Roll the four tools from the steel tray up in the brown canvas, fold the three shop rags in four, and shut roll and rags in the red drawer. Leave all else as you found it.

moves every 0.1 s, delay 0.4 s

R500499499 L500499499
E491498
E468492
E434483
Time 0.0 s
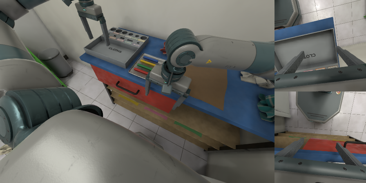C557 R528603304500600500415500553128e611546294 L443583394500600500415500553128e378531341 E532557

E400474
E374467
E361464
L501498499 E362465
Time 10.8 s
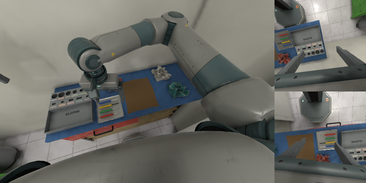C558 R467611304500600500400500500114e535551353 L346583309500600500402500479128e336530225 E488558

R490528503500522500500
R490528503500522501496
R490528503500521501500
R490529503500521501495
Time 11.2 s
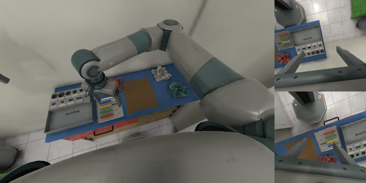C558 R463620305500600500403500523104e533557352 L346583308500600500402500479128e336530225 E488558

R489528503500521500500
R490528503501521500495
R490528503501522500500
R490528502501522501495
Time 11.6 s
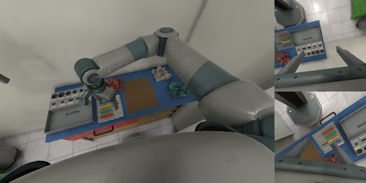C558 R460629306500600500411500545095e532564351 L346583308500600500402500479128e336530225 E488558

R490529502500521501500
R490528502500521501496
R489528503500521500500
R489528503501522500495
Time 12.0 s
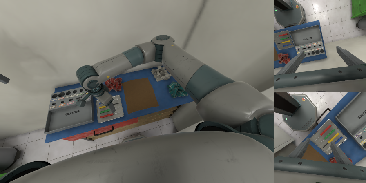C558 R456638307500600500423500564085e530570349 L346583308500600500402500479128e337530225 E488558

R489528503501522500500
R490529503501521500495
R490528503500521501500
R490527503500520501500
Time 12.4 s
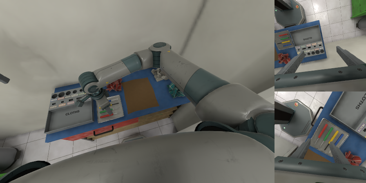C558 R453647308500600500440500580076e528577347 L346583308500600500402500479128e336530225 E488558

R493519502500515501500
hold
hold
hold
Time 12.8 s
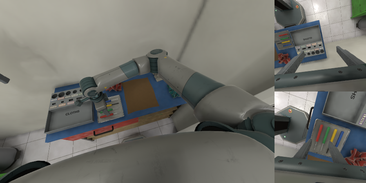C558 R449656309501600500460500592066e526584344 L346583309500600500402500479128e337530225 E488558

hold
hold
hold
R502499499
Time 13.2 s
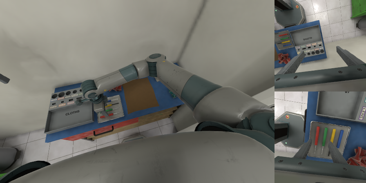C558 R447661310500600500472500596066e526588343 L346583309500600500402500479128e337530225 E488558

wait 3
R501510499
R501522498
R501532498
R501534497
R501525498
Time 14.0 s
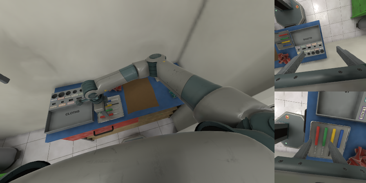C558 R447661310500600500472500596066e526588343 L346583309500600500402500479128e337530225 E488558

hold
hold
hold
hold
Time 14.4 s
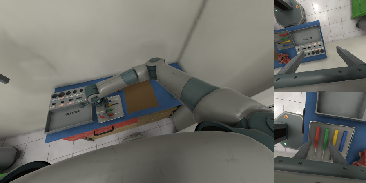C558 R447671310500600500473500596066e526592341 L346583309500600500402500479128e337530225 E488558

hold
R500501499
R500503499
R500505499
R501505500
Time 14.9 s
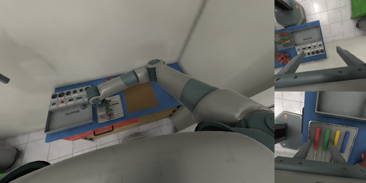C558 R448673309500600500472500596066e526595340 L346583309500600500402500479128e337530225 E488558

R501506500
R501506500
R501505499
R501503499
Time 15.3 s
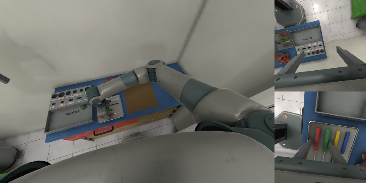C558 R447674309500600500472500596066e526595340 L346583309500600500402500479128e337530225 E488558

R501499499
hold
hold
hold
hold
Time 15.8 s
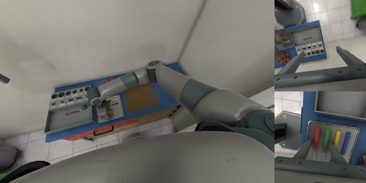C558 R447676310500600500472500596066e526596339 L346583309500600500402500479128e336530226 E488558

hold
R501499499500500500494
hold
R501499499500500500497
hold
R501499499500500500494
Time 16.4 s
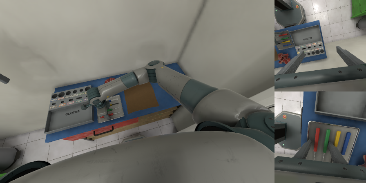C558 R447676310500600500472500596066e526596339 L346583309500600500402500479128e337530225 E488558

hold
R501499499500500500494
hold
R501499500500500500494
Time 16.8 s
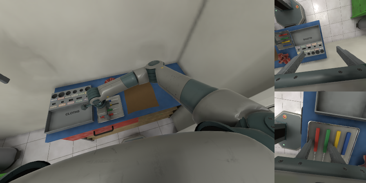C558 R447676309500600500472500596059e526596339 L346583309500600500402500479128e337530225 E488558

hold
R501499500500500500494
hold
R501499499501500500495
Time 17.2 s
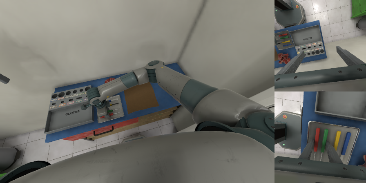C558 R447676309500600500472500596047e526596339 L346583309500600500402500479128e337530225 E488558

hold
hold
hold
R501499499500500501494
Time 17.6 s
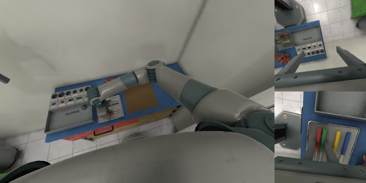C558 R447676310500600500472500596035e526596339 L346583309500600500402500479128e337530225 E488558

hold
R501499499500500500494
hold
hold
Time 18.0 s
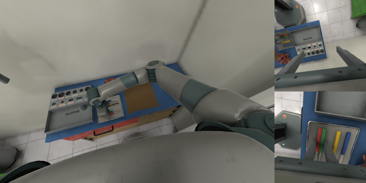C558 R447676310500600501473499596030e526596339 L346583309500600500402500479128e337530225 E488558

hold
hold
hold
hold
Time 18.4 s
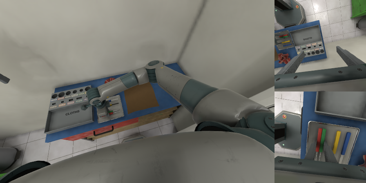C558 R447676309500600501472499596027e526596339 L346583309500600500402500479128e336530225 E488558

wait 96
R501498500
R502491501
R504482501
R505474502
R507472503
R515475508
R524480514
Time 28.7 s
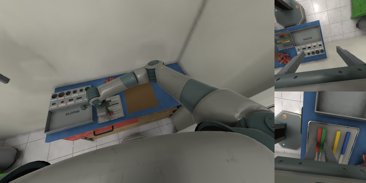C558 R447675310500600501472499596027e526595339 L346583309500600500402500479128e337530225 E488558

R532484518
R537487521
R542492523499501500500
R546496525
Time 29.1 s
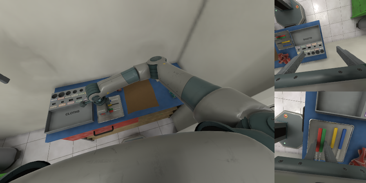C558 R450667311500600501472499596027e528591342 L347583309500600500402500479128e337530225 E488558

R548500527
R550502528500501500500
R551502528500502500500
R551503528
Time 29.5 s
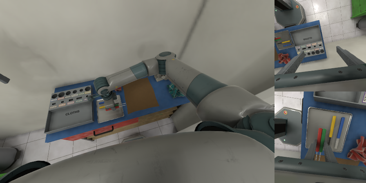C558 R461664318500600500473500596027e538588346 L346583309500600500402500479128e336530225 E488558

R551502528
R551503528500501500500
R551503528500502500500
R549504527
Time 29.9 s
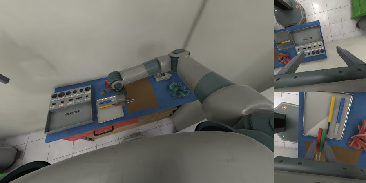C558 R476664327500600500474500597027e555586349 L346583308500600500402500479128e336530225 E488558

R541509522
R532515517
R524520513
R520521511
